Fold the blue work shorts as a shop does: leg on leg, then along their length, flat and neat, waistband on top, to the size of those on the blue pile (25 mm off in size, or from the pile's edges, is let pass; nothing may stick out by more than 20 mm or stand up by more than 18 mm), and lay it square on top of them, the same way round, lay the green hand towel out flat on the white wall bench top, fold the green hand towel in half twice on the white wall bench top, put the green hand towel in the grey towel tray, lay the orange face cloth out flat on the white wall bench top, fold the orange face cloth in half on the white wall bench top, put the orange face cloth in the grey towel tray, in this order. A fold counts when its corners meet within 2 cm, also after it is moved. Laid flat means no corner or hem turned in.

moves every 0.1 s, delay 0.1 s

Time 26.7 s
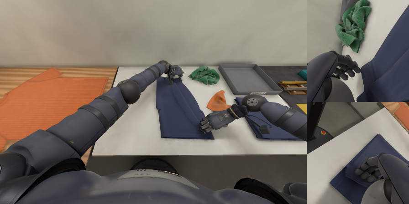C554 R576633299500600499403500477060t514510624i521584625m504585625r488585622l472587609e636566243 L541633404504590543404516475061t515492624i521416625m504416625r487416622l472413609e475573315 E506554

R500500500 L500500500501500499500
R502500500 L501498500501501497500
R503500501 L501497500502501496500
R504500501 L502496499502501495500e483504505
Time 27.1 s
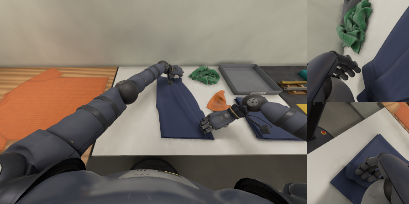C554 R577633299500600499403500477060t514510624i521584625m504585625r488585622l472587609e636565243 L542632404507589544405519476058t515489624i521416625m504416625r487416622l472413609e472575315 E506554

R505501501 L502497499502501494500e486503505
R506501500 L503497499502501494500
R507500500 L505498498501501495500
R507500501 L505497499501501495500t500500501
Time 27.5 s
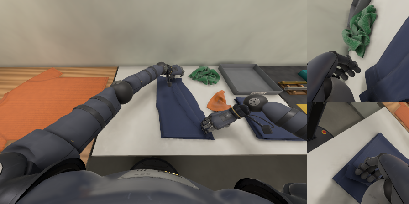C554 R579633300500600499403499477060t514510624i521585625m504585625r488585622l472587609e637565242 L543631404514587546406527478058t515489624i521416625m504416625r487416622l472413609e467577316 E506554

R508501501 L507497499502501495500
R509501501 L507499500502501495500t500501500
R510500501 L509499499502501495500t500501500e507500498
R511500501 L511499499502501495500e511499497
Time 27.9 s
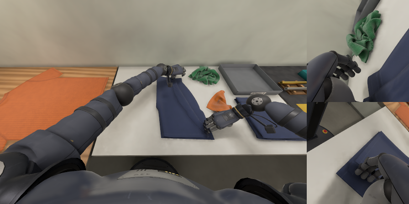C554 R583633300500600499403499477060t514510624i521585625m504585625r488585622l472587609e637564241 L547630403522585548408535480059t515490625i521416625m504416625r487416622l472413609e469578315 E506554

R512501501 L512496502502501495500
R513501501 L513498501502500495500
R511500501 L512500498502500496500e529492491
R505500500 L506503497e520493494
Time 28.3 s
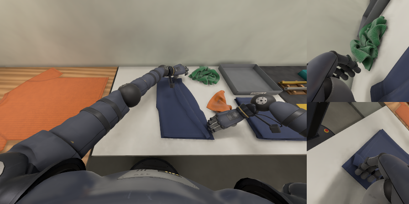C554 R588634301500600499403499477060t514510624i521585625m504585625r488585622l472587609e637563240 L552629404528582551411542482059t515491625i521416625m504416625r487416622l472413609e479576312 E506554

Lt500500499
hold
hold
hold
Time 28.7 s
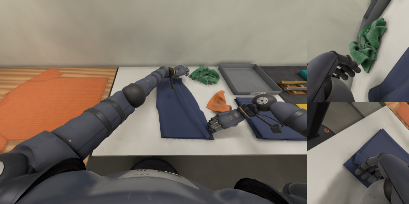C554 R589634301500600499403500477060t514510624i521585625m504585625r488585622l472587609e637563240 L553630403528581551411542482059t515490624i521416625m504416625r487416622l472413609e481575311 E506554

hold
L499499501
hold
hold
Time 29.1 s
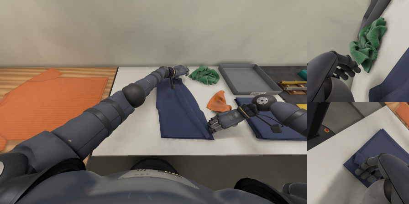C554 R588634301500600499403500477060t514510624i521585625m504585625r488585622l472587609e637563240 L553629403528581551411542482059t515491624i521416625m504416625r487416622l472413609e480575312 E506554

Lt500501501
hold
R500498501
R495487507501500496500
R489475513502500492500
R483475521503500491500e498501520 L499500500t501500500
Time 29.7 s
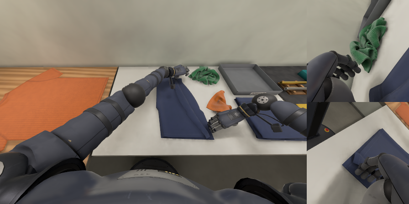C554 R587630303504600500403503477060t514510624i521585625m504585625r488585622l472587609e637563242 L553629403528581551411542482060t515491625i521416625m504416625r487416622l472413609e480575312 E506554

R479481527502501492500
R476489529502501492500
R473496529502501492500 Lt500499499
R470499528502501493500
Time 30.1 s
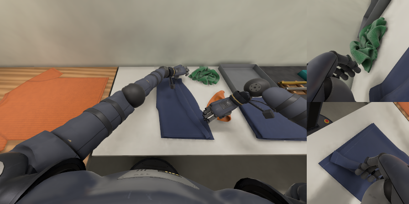C554 R579623314516599504404516478060t514510624i521585625m504585625r488585622l472587609e633568256 L552629403528581551411542482060t515491625i521416625m504416625r487416622l472413609e480575312 E506554

R469499527501501495500
R469499526501500496500
R469499525501500496500
R469499525502501495500 Lt500501500
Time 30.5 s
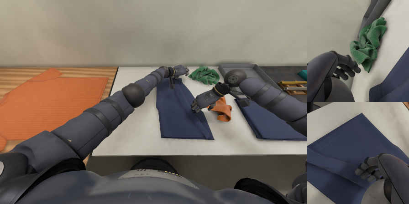C554 R566623326524597505405524479060t514510624i521585625m504585625r488585622l472587609e624573273 L552629403528581551411542482059t515490624i521416625m504416625r487416622l472413609e480575312 E506554

R468499526502501495500
R468499526501501495500e474500534
R469500526501500495500 Lt500501501e501501500
R470502527502500495500 Lt500500501
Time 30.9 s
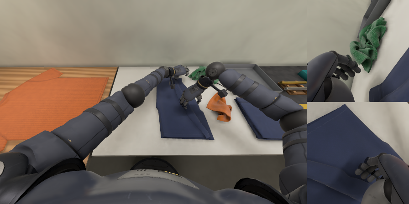C554 R552622337531595506407532481060t514510624i521585625m504585625r488585622l472587609e611573288 L553629403528581551411542482059t515491624i521416625m504416625r487416622l472413609e479576312 E506554

R473505527502501495500
R480516523
R487525517501500499500
R494521509
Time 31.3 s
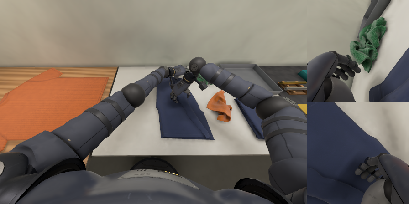C554 R542627348537593507409537482060t514510624i521585625m504585625r488585622l472587609e600575296 L553629403528581551411542482059t515491625i521416625m504416625r487416622l472413609e480575312 E506554

hold
R500500500 Lt500500499
hold
hold
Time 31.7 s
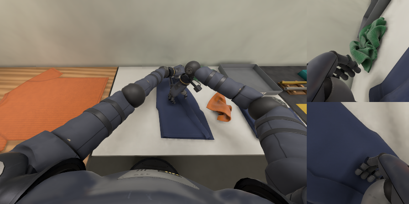C554 R541631349537593507409537482060t514510624i521585625m504585625r488585622l472587609e599576297 L552629403528581551411542482059t515490624i521416625m504416625r487416622l472413609e480575312 E506554

hold
R507500501 L500497500e493506503
R514500502 L500494500e485510503
R518500502 L499493499e484510505
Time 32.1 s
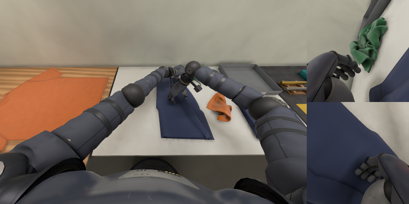C554 R543631350537593507409537482060t514510624i521585625m504585625r488585622l472587609e600576296 L553629403528581551411542482059t515490624i521416625m504416625r487416622l472413609e477577312 E506554

R518500502 L500494498e485507505
R517499502 L500493499e487503505
R517500502 L500491499
R517499503 L500490499
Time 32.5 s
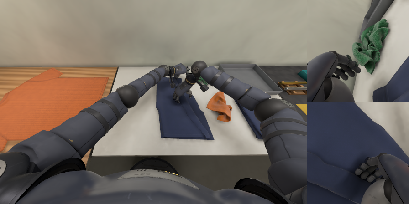C554 R551631350537593507409537482060t514510624i521585625m504585625r488585622l472587609e604575293 L553625403528581551411542482059t515490624i521416625m504416625r487416622l472413609e471579314 E506554

R518500502 L499491498
R517500502 L500490498
R517500502 L500489499
R517499503 L499488499498499500500
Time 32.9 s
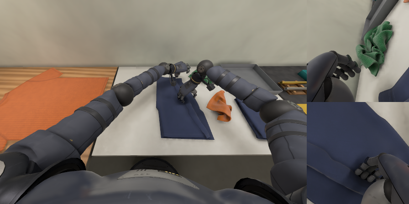C554 R558631352537593507409537482060t514510624i521585625m504585625r488585622l472587609e607575291 L553621402528581551411542482059t515490624i521416625m504416625r487416622l472413609e467578316 E506554

R517500502 L498489498497497500500
R517500502 L495489496496496500500
R517500502 L491488495495494501500
R514500502 L489488494495494501500
